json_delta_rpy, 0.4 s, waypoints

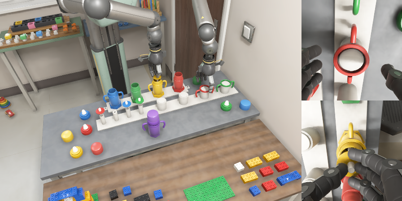R 450 6 159, 0 -1 -100, -95 30 0, 7, tips 0 -14 144, 23 4 145, 0 11 147, -23 0 145. L 648 193 99, 0 0 -100, 93 -36 0, 86, tips 0 53 145, 23 -50 147, 0 -51 147, -23 -51 147. Base. Camera 1294 -616 933, -61 41 -68, 61 79 -7

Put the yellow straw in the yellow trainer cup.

{"right": {"position": {"x": -0.5, "y": -0.5, "z": -1.4}, "rotation": {"roll": 0.4, "pitch": 0.1, "yaw": 0.0}, "grip": 0.00, "thumb": {"thumb_x": 0.0, "thumb_y": 5.3, "thumb_z": -2.4}, "index": {"index_x": 0.0, "index_y": 0.4, "index_z": -0.3}, "middle": {"middle_x": 0.0, "middle_y": -8.4, "middle_z": -3.1}, "ring": {"ring_x": 0.0, "ring_y": 0.7, "ring_z": -0.1}}, "left": {"position": {"x": -1.0, "y": -0.4, "z": 0.8}, "rotation": {"roll": 0.3, "pitch": -0.3, "yaw": 0.0}, "thumb": {"thumb_x": 0.0, "thumb_y": 0.3, "thumb_z": 0.0}, "index": {"index_x": 0.0, "index_y": -0.2, "index_z": -0.1}, "middle": {"middle_x": 0.0, "middle_y": -0.6, "middle_z": 0.2}, "ring": {"ring_x": 0.0, "ring_y": 0.0, "ring_z": -0.3}}}
